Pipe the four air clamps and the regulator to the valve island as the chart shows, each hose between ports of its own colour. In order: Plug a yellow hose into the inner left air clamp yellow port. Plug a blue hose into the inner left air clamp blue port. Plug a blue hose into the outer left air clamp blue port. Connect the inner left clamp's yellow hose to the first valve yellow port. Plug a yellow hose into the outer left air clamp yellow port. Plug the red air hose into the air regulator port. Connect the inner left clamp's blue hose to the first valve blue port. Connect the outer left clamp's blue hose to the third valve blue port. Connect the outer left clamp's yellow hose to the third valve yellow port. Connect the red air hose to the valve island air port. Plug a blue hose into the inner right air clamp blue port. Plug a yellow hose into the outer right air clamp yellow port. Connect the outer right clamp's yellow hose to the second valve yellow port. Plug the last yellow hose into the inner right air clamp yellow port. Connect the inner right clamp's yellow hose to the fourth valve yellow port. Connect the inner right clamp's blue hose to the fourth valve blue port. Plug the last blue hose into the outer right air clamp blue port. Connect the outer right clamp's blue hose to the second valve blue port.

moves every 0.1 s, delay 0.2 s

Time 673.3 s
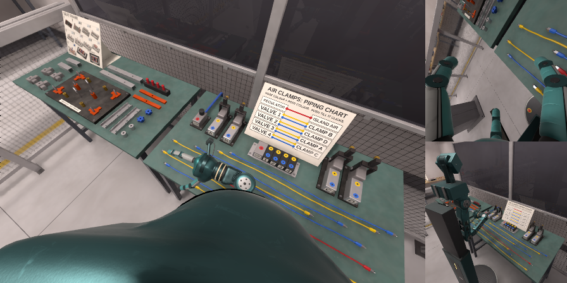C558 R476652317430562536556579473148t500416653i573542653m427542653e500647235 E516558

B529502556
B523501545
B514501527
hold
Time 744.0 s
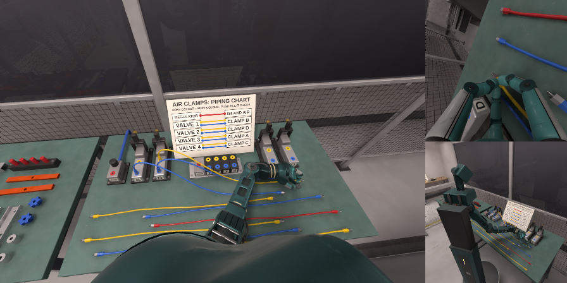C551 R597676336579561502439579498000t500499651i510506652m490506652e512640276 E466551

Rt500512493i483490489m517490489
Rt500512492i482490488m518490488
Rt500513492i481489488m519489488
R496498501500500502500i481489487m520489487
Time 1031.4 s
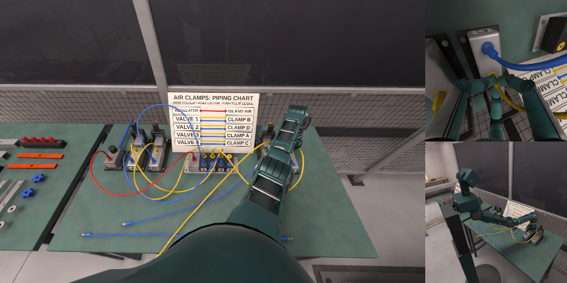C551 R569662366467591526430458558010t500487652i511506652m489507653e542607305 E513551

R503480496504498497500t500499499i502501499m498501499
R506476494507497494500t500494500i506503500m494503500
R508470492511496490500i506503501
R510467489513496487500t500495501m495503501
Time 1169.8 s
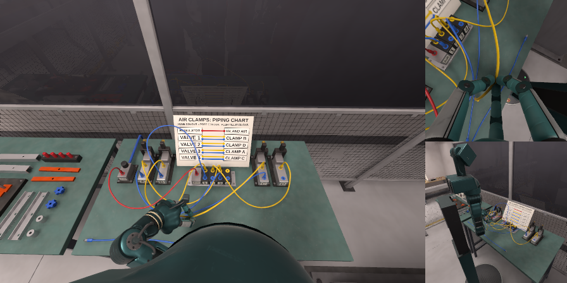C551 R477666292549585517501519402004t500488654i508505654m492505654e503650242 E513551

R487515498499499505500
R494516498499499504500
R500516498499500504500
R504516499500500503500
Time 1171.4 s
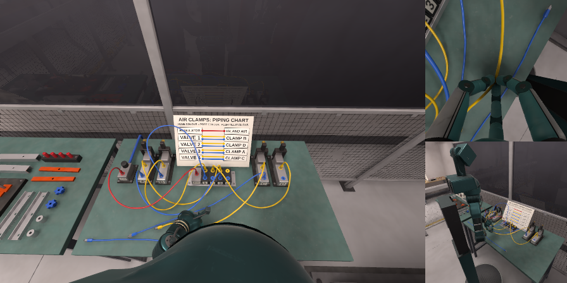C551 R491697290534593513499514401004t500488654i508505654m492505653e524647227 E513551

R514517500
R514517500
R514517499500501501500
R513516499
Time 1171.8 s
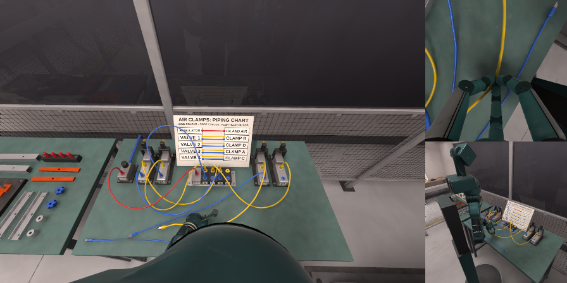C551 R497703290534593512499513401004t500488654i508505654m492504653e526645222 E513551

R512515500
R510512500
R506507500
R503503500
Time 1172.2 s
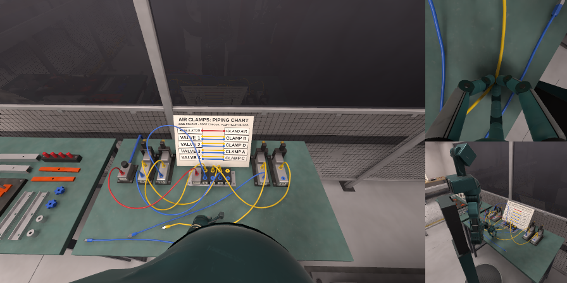C551 R502710290533594512498513401004t500488654i508505654m492504653e525644217 E513551

hold
hold
hold
Rt500514493i485492490m513492491
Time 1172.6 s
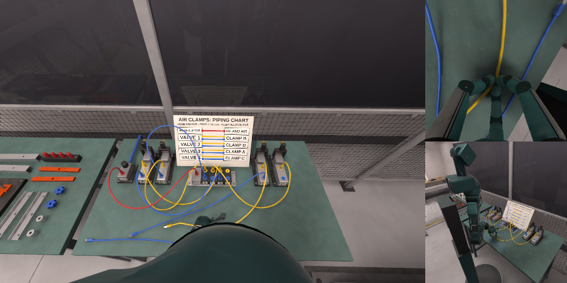C551 R502711290533594512498513401004t500488654i508505654m492504653e525644217 E513551

Rt500505495i495497494m504498495
Rt500495497i506504497m493504498
Rt500491499i510506499m490506500
Rt500491500i511506500m489506501
hold
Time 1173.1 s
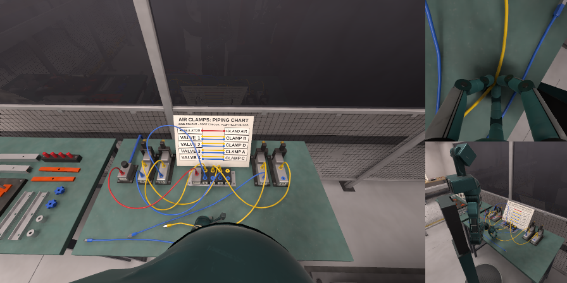C551 R502711290533594512498513401013t500484652i512507651m488507651e525644217 E513551

Rt500498500i503502500m497502500
hold
Rm501500500
hold
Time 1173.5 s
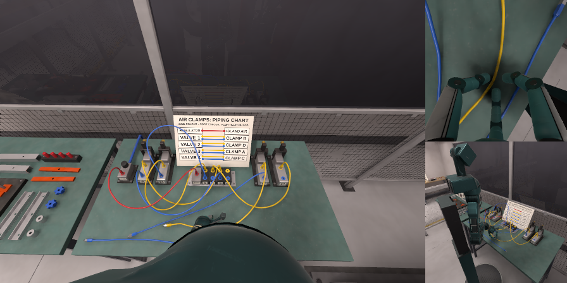C551 R502711290533594512498514401027t500478653i519511652m481511652e525644217 E513551

R500497500
R500492500
R500485500500500499500
R499476500500501498500
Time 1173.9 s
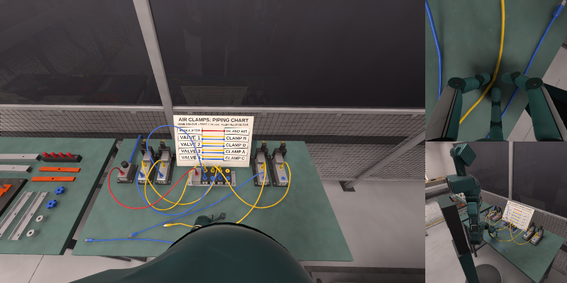C551 R502709290533594512498513401027t500478653i519511652m482511653e525644217 E513551

R499470500500501497500
R500469501500500497500
R500473501
R500481500500500498500
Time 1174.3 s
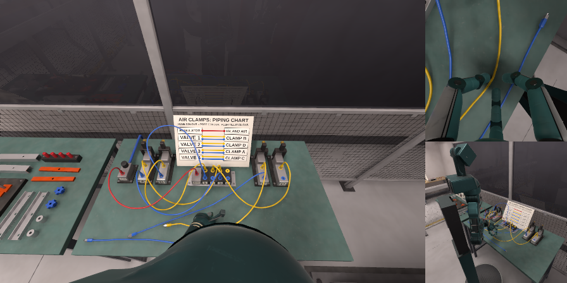C551 R502697290536592512498514401027t500478653i519511652m482511653e526644217 E513551

R500489500
hold
hold
hold
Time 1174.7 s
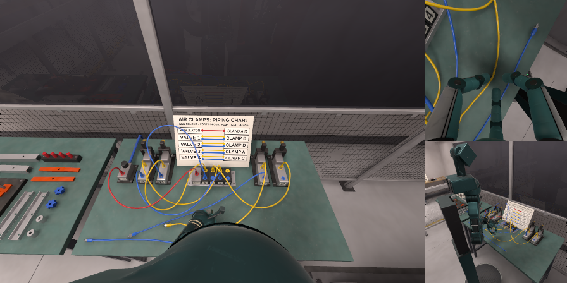C551 R502692290538592512498514401027t500478653i519511652m482511653e526644218 E513551

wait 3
R494503500500500501500
R488506499500500503500
R479510499499501506500
R471514499499501508500
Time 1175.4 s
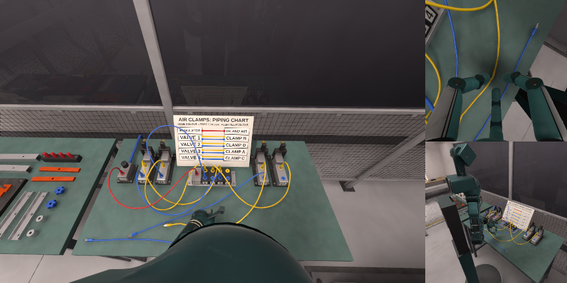C551 R500693290536592512498514401027t500478653i519511652m482511653e526644220 E513551

R466517498499500509500
R465518498499500510500
R465517499498500510500
R465516500498500510500
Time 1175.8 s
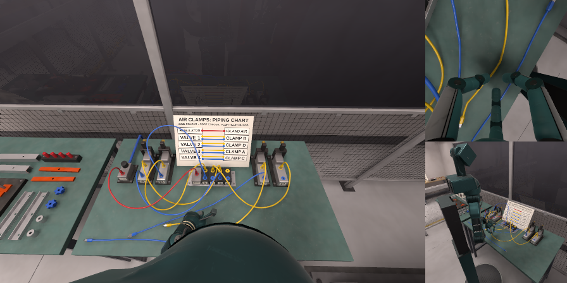C551 R486700289524596511495512401027t500478653i519511652m482511653e524646226 E513551

R466515502499500510500
R469513506499500509500
R474510509499499508500
R478508512499499507500
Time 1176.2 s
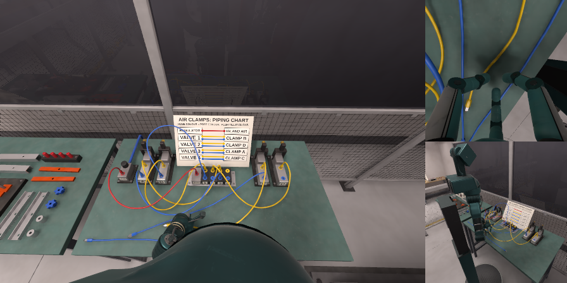C551 R473706290512599509494510401027t500478653i519511652m482511653e519648232 E513551

R485506514499500506500
R491505516499500505500i499500500
R496503513
R499502508500500502500
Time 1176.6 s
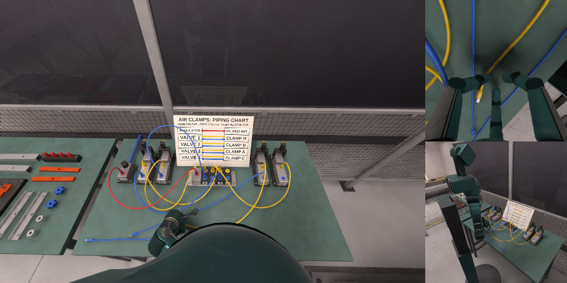C551 R464710296502600507494507400027t500478653i519511652m482511653e513649234 E513551

R500500504500500501500
R500500501
hold
R500500500
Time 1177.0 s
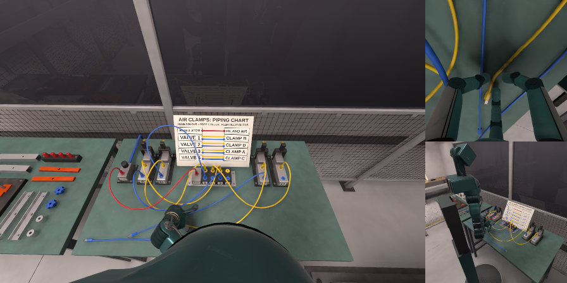C551 R463710298500600507493507400026t500478653i518511652m482511653e512650234 E513551

hold
hold
hold
hold
hold
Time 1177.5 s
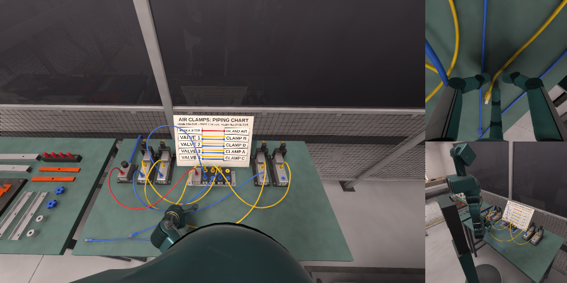C551 R463710298500600507493507400026t500478653i518511652m482511653e512650234 E513551

R500502500
R500505500499500500500
R500507500498499500500
R500508500498499500500
R500508499498500500500
R500506500
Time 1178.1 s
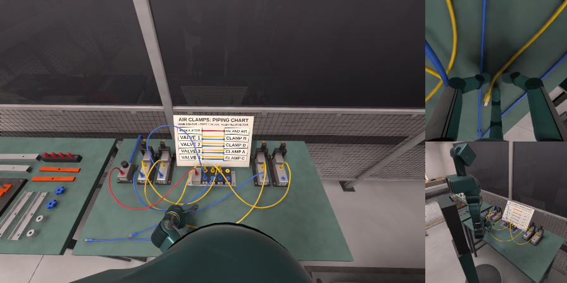C551 R463713298500600505494505400026t500478653i518511652m482511653e511650235 E513551

R500503500
hold
hold
Rt500505500i497498501m504498501
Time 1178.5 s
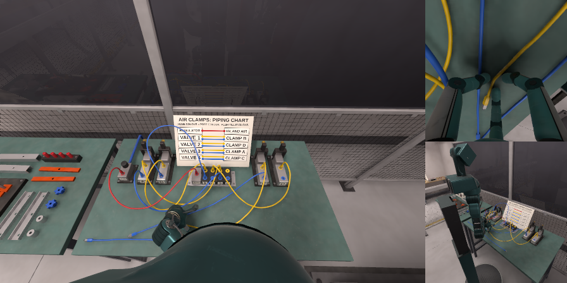C551 R463714298500600504494504400026t500478653i518511652m482510652e511650235 E513551

hold
Rt500505500i496498500m504498500
Rt500505500i495497500m505497500
Rt500505500i495497500m505497500
Rt500505500
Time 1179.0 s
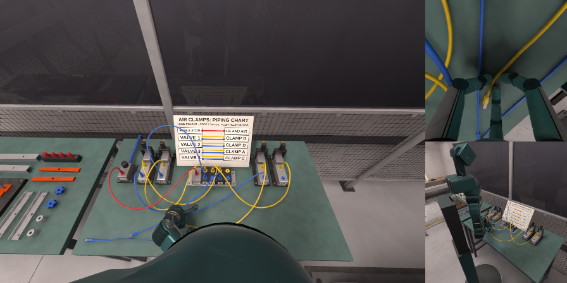C551 R463714298500600504494504400016t500484653i515508652m487508652e511650235 E513551

Rt500505500i496498500m504498500
Rt500506500i496497500m505497500
Rt500507499i495497500
Rt500502499m506497500
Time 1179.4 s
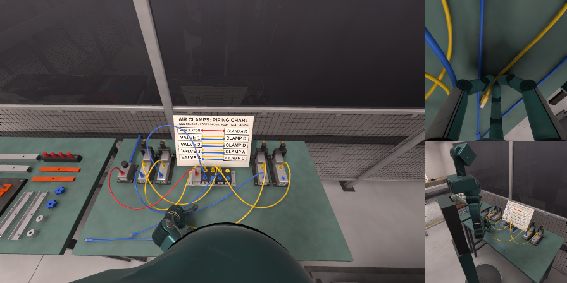C551 R463714298500600504494504400008t500488653i511506653m490506653e511650235 E513551

Rt500502498i494496499m507496499
Ri493496498m503499498
Ri493496498
Ri493496499
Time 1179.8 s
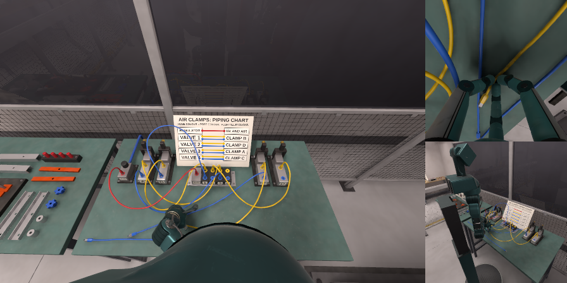C551 R463714299500600504494504400004t500488654i508505654m493504654e511650235 E513551

Ri497498499m502499499
Rt500507497i493496496m508496497
Rt500511495i489494492m513493493
Rt500513494i487492491m515491491
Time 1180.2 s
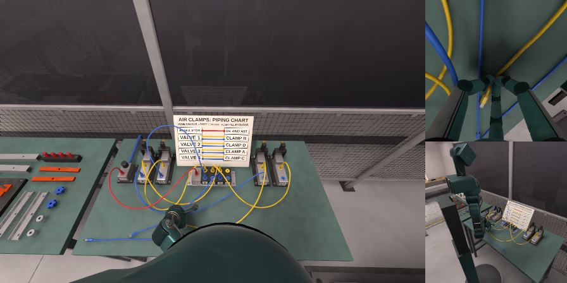C551 R463714298500600504494504400003t500488654i505503654m492505653e511650235 E513551

hold
hold
Rt500512494
hold
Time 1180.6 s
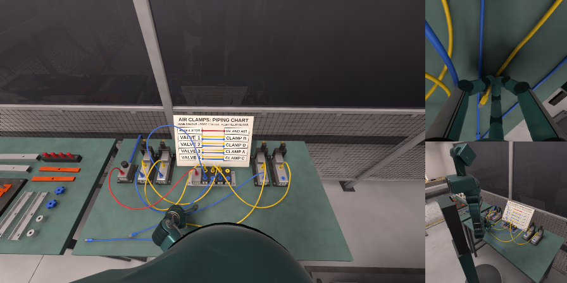C551 R463714298500600504494504400000t500489653i505503653m493504653e511650235 E513551

hold
hold
hold
hold
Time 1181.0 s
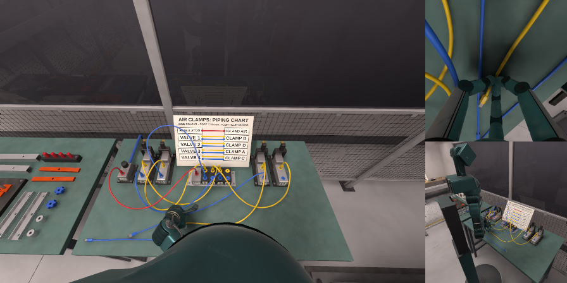C551 R463714298500600504494504400000t500489653i505503653m493504653e511650235 E513551

hold
hold
hold
hold
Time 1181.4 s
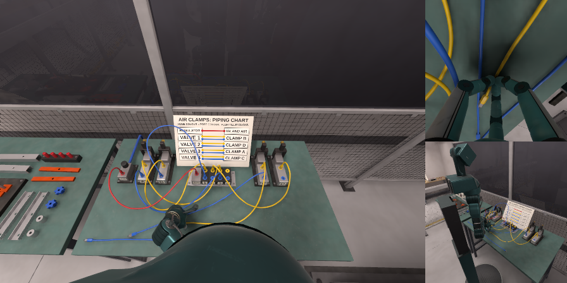C551 R463714298500600504494504400000t500489653i505503653m493504653e511650235 E513551

hold
hold
hold
hold
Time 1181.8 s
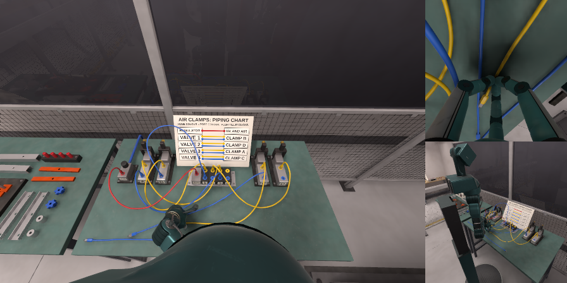C551 R463714298500600504494504400000t500489653i505503653m493504653e511650235 E513551

hold
hold
hold
hold
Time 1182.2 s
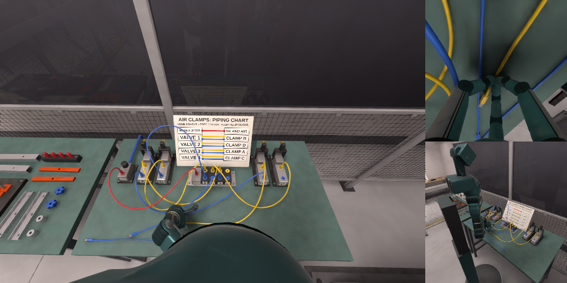C551 R463714298500600504494504400000t500489653i505503653m493504653e511650235 E513551

hold
hold
hold
hold
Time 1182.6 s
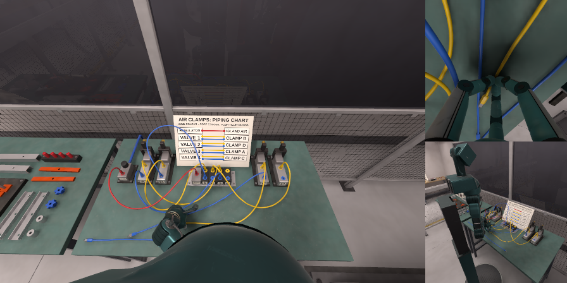C551 R463714298500600504494504400000t500489653i505503653m493504653e511650235 E513551

hold
hold
hold
hold
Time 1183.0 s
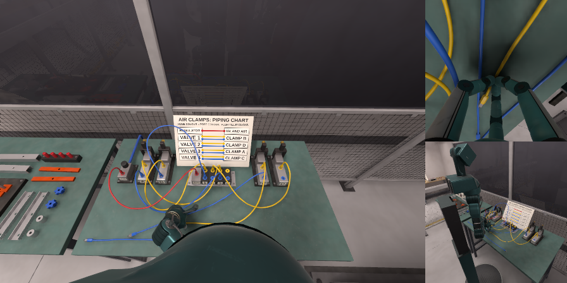C551 R463714298500600504494504400000t500489653i505503653m493504653e511650235 E513551

hold
hold
hold
R501502498
